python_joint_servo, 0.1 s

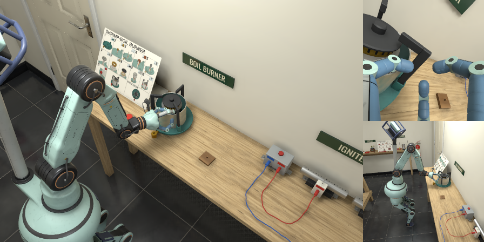R joints 5 22 139 18 -69 81, 519 -120 159, 91 -37 -19, -35 -93 12, 33, tips 0 -26 133, 20 12 132, -20 12 132. Torso joints 254. Base. Camera -253 -797 1330, 50 40 -76, 63 -78 0
arm.servo_j([0.084, 0.378, 2.425, 0.318, -1.198, 1.406])
arm.gripper.move(0.033)
arm.move_thumb(0.000, -0.026, 0.133)
arm.move_index(0.020, 0.012, 0.132)
arm.move_middle(-0.020, 0.012, 0.132)
torso.move(0.254)
base.move(0.000, 0.000, 0.000)

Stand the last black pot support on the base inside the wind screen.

arm.servo_j([0.106, 0.239, 2.399, 0.276, -0.894, 1.225])
arm.move_thumb(0.000, -0.025, 0.133)
arm.move_middle(-0.021, 0.012, 0.132)
